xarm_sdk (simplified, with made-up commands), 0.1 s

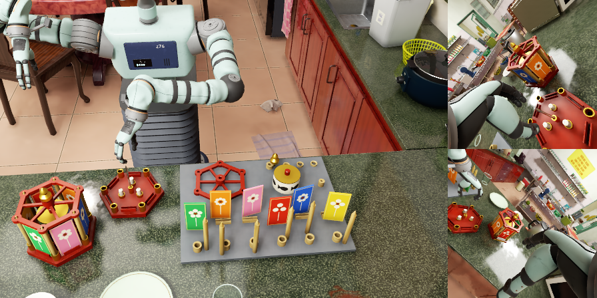R 386 -340 354, 0 0 -100, 100 0 0, 81, tips 13 -10 103, 18 89 104, 3 90 105. L 565 -61 181, -1 0 -100, -85 53 1, 44, tips 13 -11 104, 18 -67 105, 4 -68 105. Base. Camera 1485 156 1036, -73 6 -68, 8 100 0
right.set_servo_cartesian([386.4, -340.4, 353.8, -180.0, 0.1, 90.1])
right.set_gripper_position(850)
right.move_thumb(12.6, -10.3, 103.3)
right.move_index(17.8, 89.0, 104.3)
right.move_middle(3.4, 89.6, 105.3)
left.set_servo_cartesian([565.2, -60.5, 180.6, 179.3, -0.1, -122.1])
left.set_gripper_position(460)
left.move_thumb(13.0, -11.4, 104.2)
left.move_index(17.8, -67.3, 105.3)
left.move_middle(3.6, -67.9, 104.9)
base.move(0.0, 0.0, 0.0)

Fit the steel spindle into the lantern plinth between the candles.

right.set_servo_cartesian([386.6, -340.1, 353.8, -179.9, 0.2, 90.1])
left.set_servo_cartesian([557.3, -55.2, 165.3, 179.6, 0.0, -122.2])
left.set_gripper_position(463)
left.move_thumb(12.8, -11.2, 104.2)
left.move_index(17.7, -67.5, 105.3)
left.move_middle(3.6, -68.0, 104.9)
